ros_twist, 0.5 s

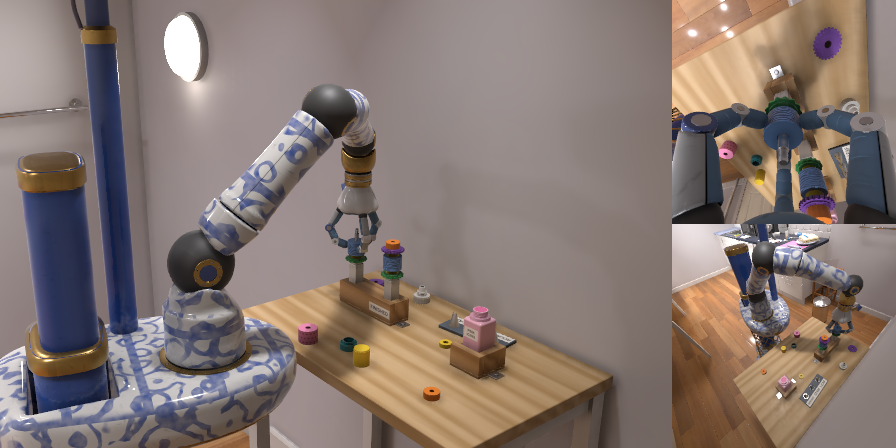R 469 287 129, 0 1 -100, 81 -59 0, 37, tips 0 -28 132, 22 14 132, -22 13 132. Base. Camera -187 -1230 725, 35 88 -31, 93 -37 0

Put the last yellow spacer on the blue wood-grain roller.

twist: {linear: {x: 0.008, y: -0.022, z: 0.132}, angular: {x: 0.07, y: -0.12, z: 0.11}}
gripper: {position: 0.049}
thumb: {thumb_x: 0.000, thumb_y: -0.012, thumb_z: 0.002}
index: {index_x: 0.010, index_y: 0.006, index_z: 0.003}
middle: {middle_x: -0.013, middle_y: 0.007, middle_z: 0.003}
cmd_vel: {linear: {x: 0.000, y: 0.000}, angular: {z: 0.000}}
